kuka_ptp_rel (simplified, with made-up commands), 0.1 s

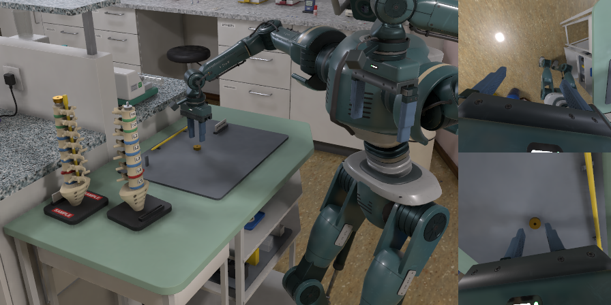R joints 89 101 -114 93 -91 65 -28, 280 -593 861, 1 1 -100, 35 -94 0, 41. L joints -2 124 33 107 -47 104 -147, 322 335 1261, 0 0 -100, 0 -100 0, 110. Torso joints 427. Base. Camera 954 999 1639, -40 -80 -44, -89 46 -2

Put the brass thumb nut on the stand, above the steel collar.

R: PTP_REL {A1 -0.83, A2 -0.88, A3 -1.07, A4 -0.87, A5 0.53, A6 -1.91, A7 -0.17}
R: GRIP(38.3)
